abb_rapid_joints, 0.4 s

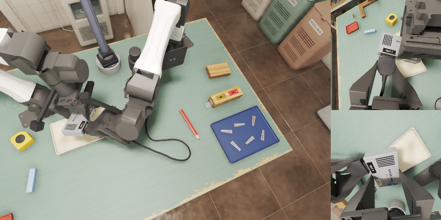R joints 51 -32 127 73 96 -91, 222 -200 136, 21 9 -97, -61 -77 -20, 65. L joints 50 30 79 41 56 103, 283 -172 143, -17 -66 -73, -73 58 -36, 39. Camera 537 -127 742, -29 27 -92, 55 83 8
T_ROB_R: MoveAbsJ [50.7,-31.9,126.6,73.4,96.1,-91.0], vmax, fine, tool0;
T_ROB_R: g_MoveTo 64.6;
T_ROB_L: MoveAbsJ [50.2,30.4,79.5,41.3,56.0,103.0], vmax, fine, tool0;
T_ROB_L: g_MoveTo 39.1;

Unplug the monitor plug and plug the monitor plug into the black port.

T_ROB_R: MoveAbsJ [50.8,-31.9,126.6,74.1,95.8,-92.9], vmax, fine, tool0;
T_ROB_R: g_MoveTo 54.6;
T_ROB_L: MoveAbsJ [50.3,30.4,79.9,41.1,55.9,102.3], vmax, fine, tool0;
T_ROB_L: g_MoveTo 29.1;
